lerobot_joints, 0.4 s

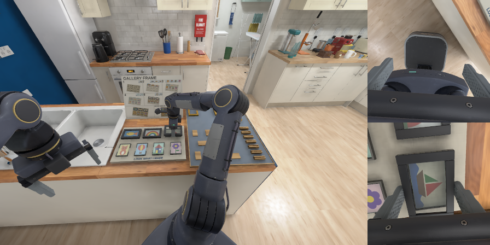R joints 61 29 44 89 -43 61 -47, 450 -471 56, 10 -2 -100, 67 -74 8, 76. L joints -48 24 -5 79 -13 91 44, 378 -6 281, 0 0 -100, 0 -100 0, 110. Torso joints 535. Base. Head -50 42. Camera 26 -66 645, 48 -57 -67, -77 -64 0
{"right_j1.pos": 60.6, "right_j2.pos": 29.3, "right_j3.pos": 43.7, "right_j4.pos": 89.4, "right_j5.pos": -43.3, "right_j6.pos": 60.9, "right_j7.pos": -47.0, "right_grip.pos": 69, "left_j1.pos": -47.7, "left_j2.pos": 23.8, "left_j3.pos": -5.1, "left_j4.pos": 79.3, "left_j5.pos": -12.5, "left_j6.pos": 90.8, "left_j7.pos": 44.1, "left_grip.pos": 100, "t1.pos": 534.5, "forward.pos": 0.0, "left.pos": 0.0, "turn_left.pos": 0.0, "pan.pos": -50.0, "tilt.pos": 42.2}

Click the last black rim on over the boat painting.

{"right_j1.pos": 60.3, "right_j2.pos": 30.2, "right_j3.pos": 43.1, "right_j4.pos": 89.4, "right_j5.pos": -44.0, "right_j6.pos": 60.1, "right_j7.pos": -46.7, "right_grip.pos": 58, "left_j1.pos": -47.7, "left_j2.pos": 23.8, "left_j3.pos": -5.1, "left_j4.pos": 79.3, "left_j5.pos": -12.5, "left_j6.pos": 90.8, "left_j7.pos": 44.1, "left_grip.pos": 100, "t1.pos": 534.5, "forward.pos": 0.0, "left.pos": -0.1, "turn_left.pos": 0.0, "pan.pos": -49.9, "tilt.pos": 42.2}
